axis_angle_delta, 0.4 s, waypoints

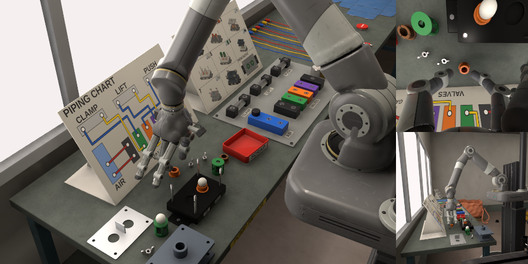R 538 -34 836, -1 -1 -100, 14 99 -1, 38, tips 0 -32 176, 30 124 157, 0 30 178, -30 125 157. Camera 7 796 1671, 39 -70 -60, -88 -48 0

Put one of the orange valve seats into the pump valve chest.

position: 0.3 0.4 -0.7; rotation: 0.08 -0.17 0.98 2.5; gripper: 3.8; thumb: 0.0 0.0 0.0; index: 0.0 0.0 0.0; middle: 0.0 -0.1 0.0; ring: 0.0 0.0 0.0
